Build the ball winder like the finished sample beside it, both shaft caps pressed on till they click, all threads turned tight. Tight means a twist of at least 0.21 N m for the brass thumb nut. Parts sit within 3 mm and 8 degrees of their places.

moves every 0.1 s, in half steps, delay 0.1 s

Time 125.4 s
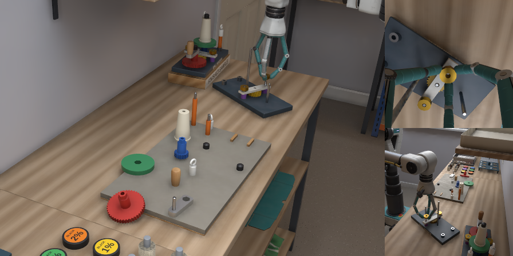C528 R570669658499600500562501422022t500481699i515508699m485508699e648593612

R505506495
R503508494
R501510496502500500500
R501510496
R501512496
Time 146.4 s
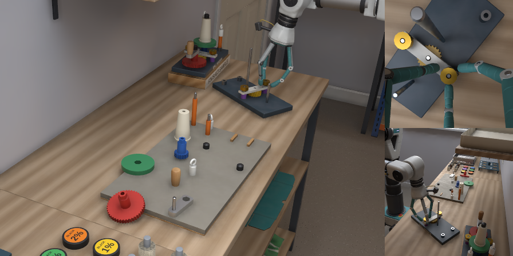C528 R570674658481598502566511574034t500476699i520512699m479512700e662597612

R501496496529354496500t500504500i496498500m505497500
R500498498529354496500e496500499
R500498498523378497500t500504500m505497500
R500496498514420498500t500504500i497498500m504498500
Rt500500501i497498500m501500499
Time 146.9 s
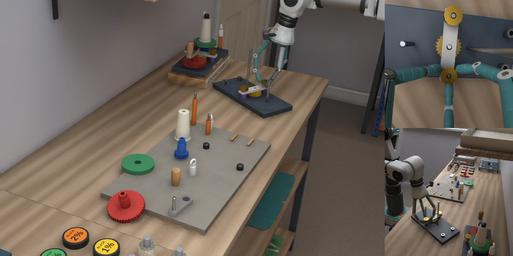C528 R570674658481598502478493597026t500480699i517510699m484509700e662597612

Rt500504499i496497499m507497498
Rt500508497i490494497m512494496
Rt500510497i489494496m514494496
R501496496500508502500t500509497
R499496496491544503500i489493496
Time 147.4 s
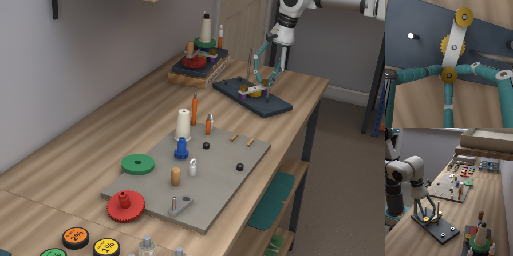C528 R570674658481598502467492594022t500482699i515509699m485508699e661597612

R499496496483588504500m512494496
R499496496477622503500i489494496
R499496496473638502500t500510497i487494495m513491495
R501496496471644504500t500508498i488498496m511490496
R501496496471646504500i487498496m511488495
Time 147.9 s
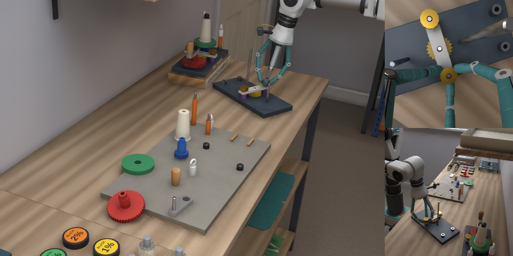C528 R570674658481598502532504595022t500483699i516506699m487511699e662597612

R501496496471648504500t500507498i487500496m509488496e494496501
R501498496471648504500m509487496
R501498496471648504500t500508497i486500496
R501498496473646504500t500509497i485499496m512486495
R501498496471646504500t500511496i484498495m515485493
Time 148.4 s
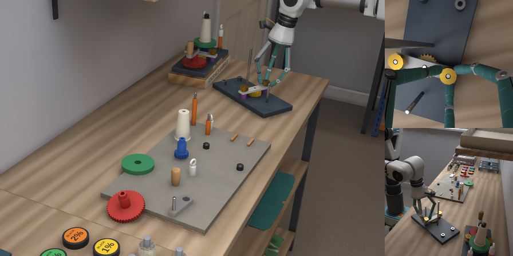C528 R570674658481598502596518521022t500482699i514507698m485510700e661596612

R499496494471646504500i484497495m517485492
R499496494471646504500
R499496494473648504500t500511496i485497496m516485493
R499496494473648504500e498498500
R497496495473648506500
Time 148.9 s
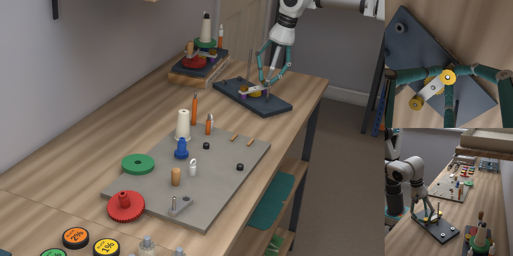C528 R570675658482598502567514427021t500483698i513508698m484509700e661597612

R497496495471646506500i485498496m518485492
R497496495471646506500
R497496495471646506500
R497496495471646504500
R497496495473646504500e496498499
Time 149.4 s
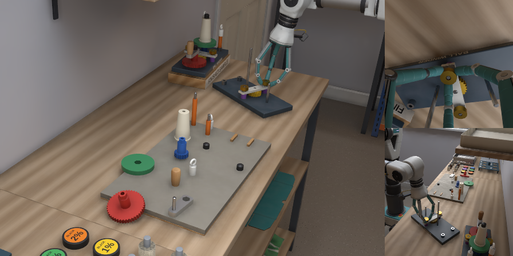C528 R571675658481598502483499401021t500484698i513509698m483508700e662596612

R496496497473648504500t500509498i485496496m518487492
R496496497473648506500
R496498497471648506500m520486491
R496498497471646506500
R498498500475632504500t500507498i488497496m515490493
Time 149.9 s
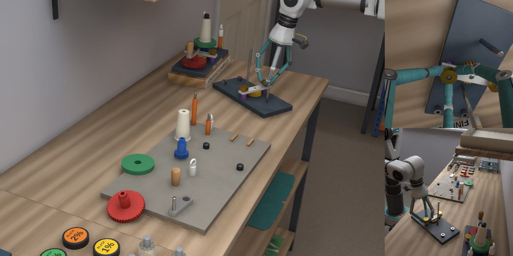C528 R570674658482598502405483474021t500483698i514509699m484508700e662596612

R498498500490558502500t500503499i496499498m505497498
R498498500506470501500t500500499i500501500m499500500e498498500
R500498498518402499500t500499500i500501500m498501501
R500498498525368498500t500499500i501502500m498501500
R500496498529356498500t500499500i502501500m498502500
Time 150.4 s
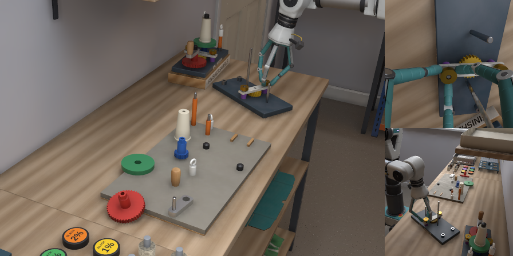C528 R570674658481598502403482483025t500480698i515510699m482509700e661595612

R500498498529354498500t500499500i502501500
R502496498529354496500m498501500
R502496498529354496500
R501496496529352496500i502501500m498501500
R501498496529352496500e496500499
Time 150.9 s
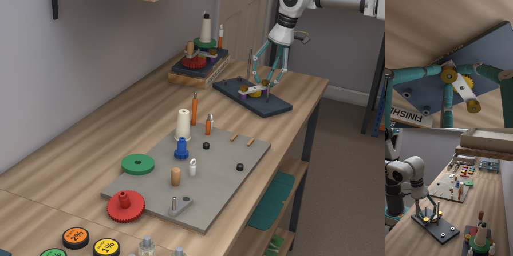C528 R570675658481598502464495407030t500479698i517511699m480510700e661596612

R501496496529354496500m499501500
R501496496529354498500t500499501i501500500
R501496496529354496500t500498501
R503498496529354496500i501500500m501500499
R502498498529354496500
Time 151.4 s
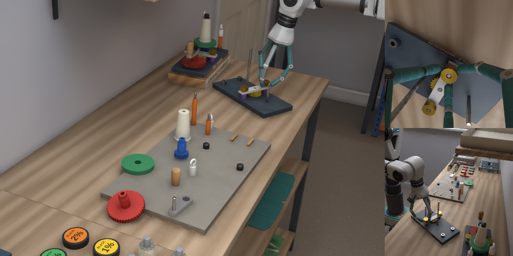C528 R570674658481598502560513421033t500478699i519512699m479511700e661596612

R501496496529352498500
R501496496529352498500
R501496496529352498500e498500500
R501496496529354496500t500499500
R500496498529354496500
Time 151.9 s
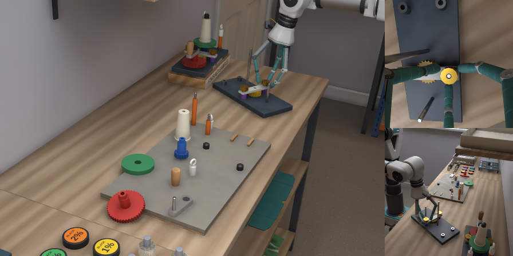C528 R570675658481598502598519502033t500477699i520512699m480511699e662597612

R501496496529354496500
R500498498529354496500
R501498496529354498500
R500496498529354498500t500501500i499499500m502499500
R502498498529352496500t500504500i497498500m504499500
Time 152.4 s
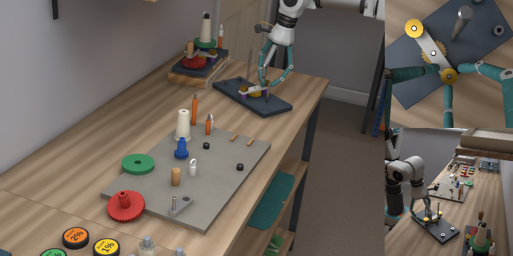C528 R570674658481598502541506591034t500476699i520512699m480511699e661597612

R500496498529360496500e494500501
R501496496521398497500t500504500i497498500m504498500
R501496496512442500500t500504501i497498501
Rt500499500i497498500m500501500
Rt500501499i499499499m503499499
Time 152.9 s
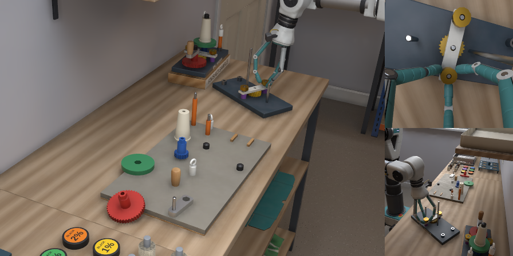C528 R570675658481598503469491595025t500481700i516509700m483509700e662597612

Rt500506497i494496497m509495497
Rt500506498
R501496496494524499500t500506499i493496498
R501496496486570502500t500507498i491495497m509494497
R501496496477612503500t500508498i489494496m511493496
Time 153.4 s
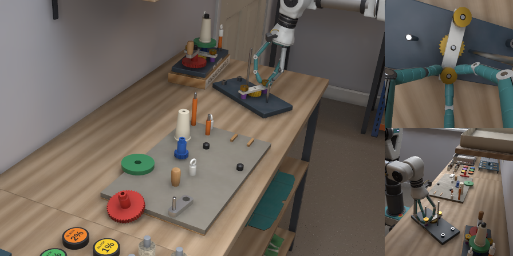C528 R570675658481598502473492596023t500482699i515508699m485510699e662597612

R501496496473638504500
R501496496471648504500t500508498i490495497m510492497
R501496496471650504500e494498501
R501496496471652504500t500509497i489495496m509489496
R499496496471652504500t500511497i487495496m507484496
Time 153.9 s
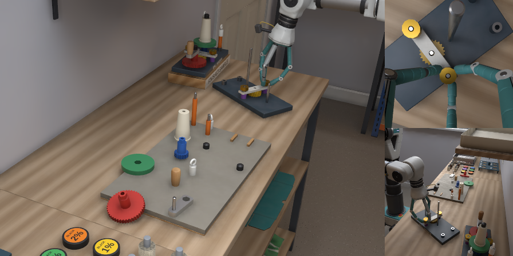C528 R570675658481598503562510578022t500481699i514507698m489515699e662597612

R499496494473636504500t500513496i487495496m505479495
R499494492479606503500t500515495m502476495
R498494490483578504500t500515495i493495497
R496492487488560502500i496495499m497476497
R494492487490554502500i498495499m496478498
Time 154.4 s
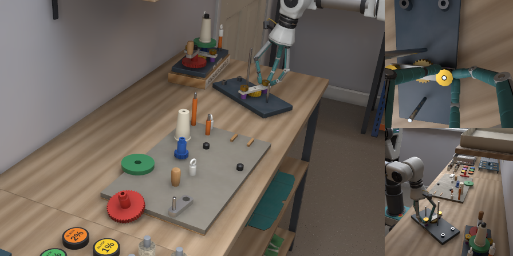C528 R571675660482598503598518513018t500480699i507508696m497515696e662597612

R492492487490552502500
R492494489489550504500i497493498m495481498
R492494489489550504500
R491492491489548504500t501515495i497492498
R491492491490550502500
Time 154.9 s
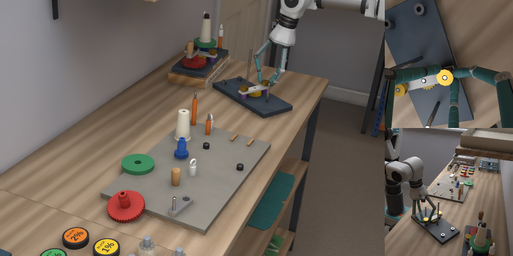C528 R571675659482598503594518472017t500480699i509508697m496513696e662597612

R491494493490550502500e494496499
R491494493491550503500t501515495i497491499
R491492493487566504500
R491492493481596505500t501515495i497490498m495481499
R491494495477624507500
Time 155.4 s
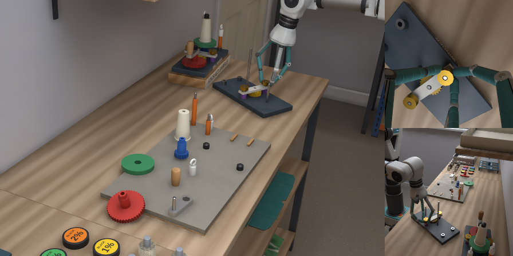C528 R571675658482598503576516437018t500481699i511507698m496514696e662596612

R491494495473642506500
R491492495471648506500t501515495i491498497m498478497
R491492495471652506500t501514495i489502497m500477496
R490492497473644506500t501513496i488507498m502476495
R488492496475632504500t501511497i487511499m504474494e490496500
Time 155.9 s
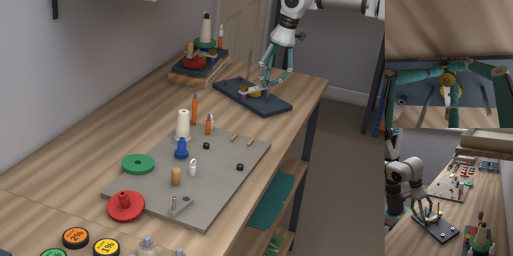C528 R571675658482598502500502400019t500485697i514496696m491517699e662596612

R490492499479608505500t501510497i489506498m504475494
R490492499485580504500
R490494500489556504500
R491494503493542503500t501509497
R491494503493538503500
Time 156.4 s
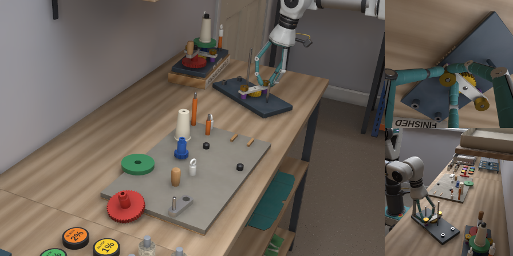C528 R571675657482598502433489427018t500485697i512497696m490517699e662596612

R491494503493536503500t501509498i488505497
R491494503491548503500
R493494503489568504500
R493494505487576504500
R495494505489568504500
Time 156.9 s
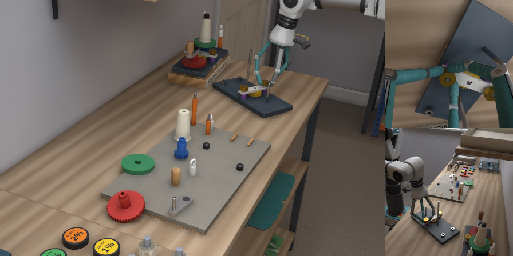C528 R571675657482598502415486449018t500484697i512496696m490516699e661596612

R495494505491554505500
R501498496502486500500
hold
hold
R502498498
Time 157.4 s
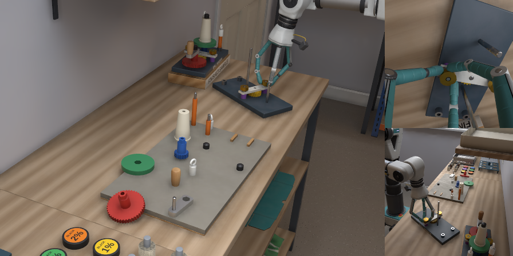C528 R570675657482598502408484465020t500483698i513495696m490516699e661596612

hold
Rt501506498i493502498m504486497
Rt500501500i499500500m501497500
R500496500t500499500i501500500m499500500
R500494500t500498500i501501500m499500500
Rt500497500i502502500m498500500
R500492498t500497500m497500500
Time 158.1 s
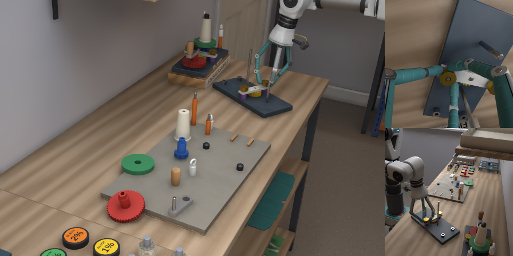C528 R570675657482598502409484463023t500482698i514495696m488517699e662596612

Rt500492501i509511502m490501500
Rt500491501i513515502m489500500
R501494496t500494501i510517502m491499500
R501494496t500497501i503509501m496498500
R501490496m498498500
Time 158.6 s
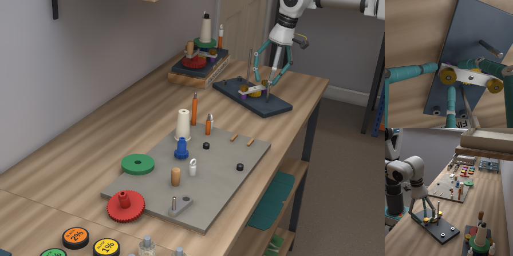C528 R570675657482598502409484462044t500472699i527511698m477517699e662596612

R503486496i499500501
R503478496
R501472496
R501468496
R501468496
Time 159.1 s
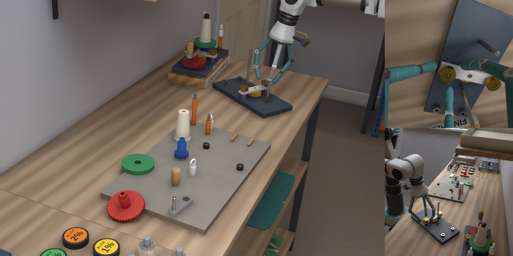C528 R570672657482598502409484462046t500471700i526514700m475515699e662595612

R501474496
R501482496
hold
hold
hold
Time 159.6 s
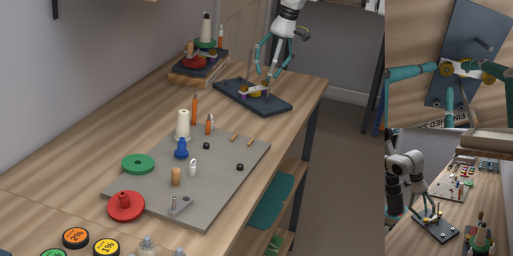C528 R570668657482598502409484462046t500471700i526514700m475515699e662594612

R500496498500506498500t500502500i498500500m501499500
R498498498499512496500t500503499i496499499m503498499
R496500499497522491500t500507498i491495498m508495498
R494502499498530488500t500501500i499499500m501499500
R494504501496538485500t500504500i495497499m505497499
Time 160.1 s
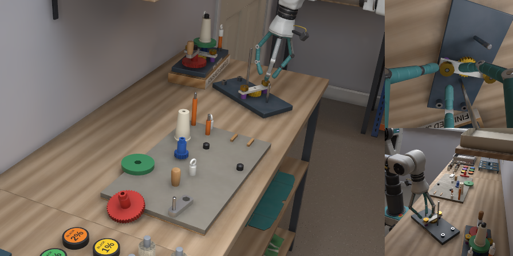C528 R570668657484599502407485468037t500474698i521513699m478513698e661594612

R496504501496542485500t500498501i503502501m497501501
R496506499494546485500
R496506499494544485500
R496508497496540485500
R498510498498532488500t500502500i498499500m502499500
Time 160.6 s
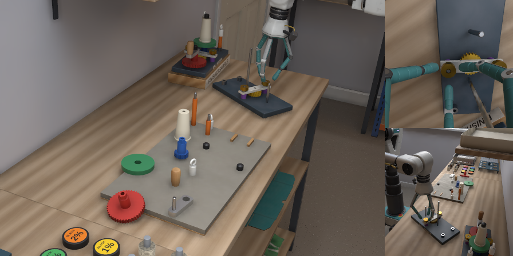C528 R570670658495600501400495498038t500474699i522513699m478513699e652593612

R500516498t500508500i496498500m507496500
R501520496499510496500t500505500i496498500m508496500
R502518498t500504500i496498500m503498500
R501510496500502500500t500503500i496498500m502499500
Ri496498500m499500500
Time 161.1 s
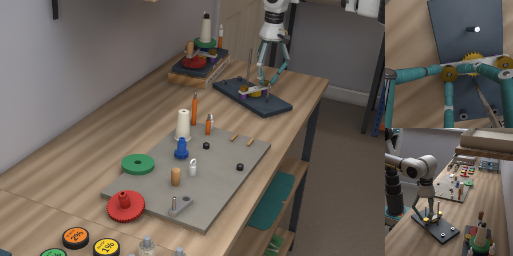C528 R570674658500600500401500510026t500481699i517510699m484509699e647594612

Rt500503499i496498499m505498499
R501496496t500507498i492495497m510495497
Rt500510496i489493495m514492495
R501496496500494500500t500504499i495497498m506497498
R499498496500482500500t500499500i501501500m499501500
R499498496500462500500t500498501i501501501m498501501
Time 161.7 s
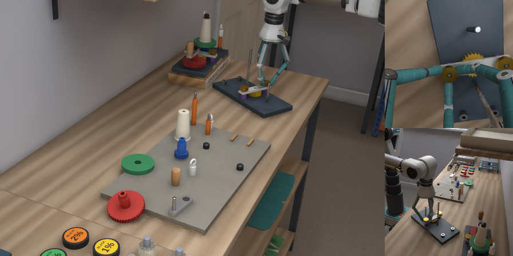C528 R570674658500600500400500509022t500482699i516510699m485508699e647595612

R499498496500434500500t500498500i502501500m498502500e492498499
R501498496500406500500t500498500i503501500m498502500
R500496498500382500500t500497500i503502500m497502500
R500496498502368500500
R502498498502360500500t500498500i502501500
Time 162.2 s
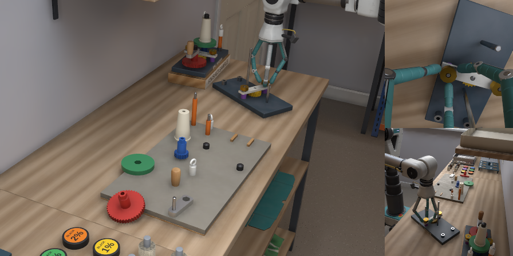C528 R570674658500600500407500464030t500479699i519511699m481510699e647594612

R503498496502358500500m499501500
R503496496500356498500
R498496488500354498500m503505500
R493494481504350499500
R496494489506352499500m501506500
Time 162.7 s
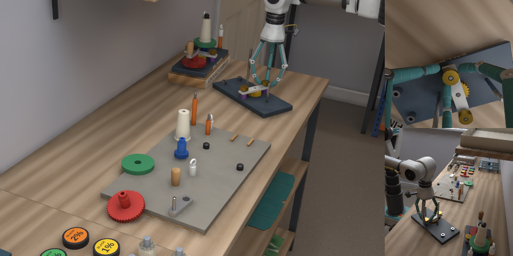C528 R570675659499600499486499401034t500477699i521512699m479509699e647595612

R499496496504354501500m501503500e494498501
R502498498502354500500
R502498500500356500500
R502498498500380500500t500504500i496497500m504497500
R502496498500422500500
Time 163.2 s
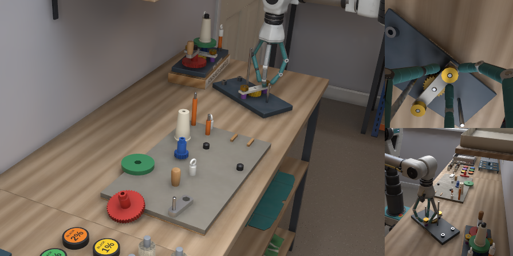C528 R569674658500600500576500435034t500477699i521512699m480512699e647594612

Rt500504500m504497500
R503494496502486500500t500504500i496498500m504497500
Rt500504500i496498500
Rt500505498i492496497m508495497
Rt500513495i481489492m519489492
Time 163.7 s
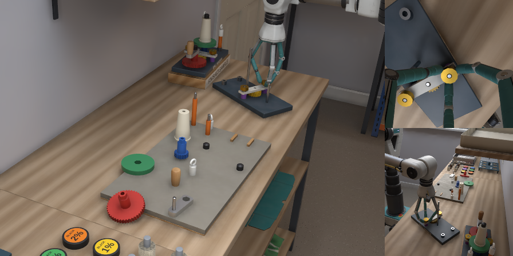C528 R570674658500600501590501456024t500482700i517510700m484509700e647594612

Rt500521491i472484487m529484486
Rt500521492
hold
R501494496i473486488m528483487
R501492496
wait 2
R501494494500516500500
R501494494500534500500
R501494494500548500500
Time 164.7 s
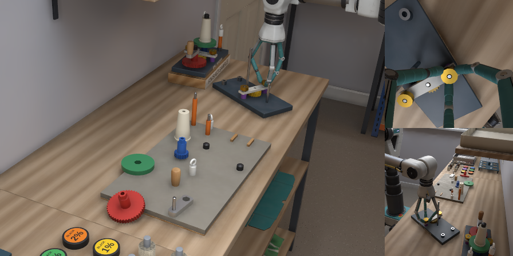C528 R570674658500600501589500454020t500484698i515508699m485509699e647594612

R501494496500554500500t500519493i471488488
R501494496500556500500i469490487m526481487
R501494496500556500500i468492487m524479487
R501494496500556500500
R501494494500554500500i467494487m523476487
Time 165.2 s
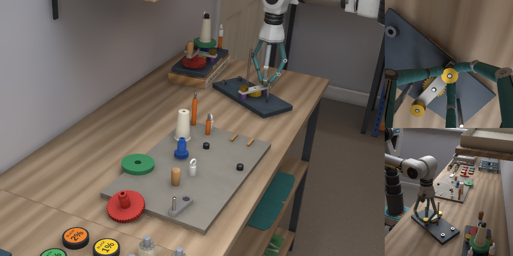C528 R570674658500600500568500426020t500485698i517505699m488512699e647595612

R501494494500544500500
R501494494500532500500i466496487m522475487
R501494494500524500500
R501494494500522500500i465498487m521474487
R501494494500520500500
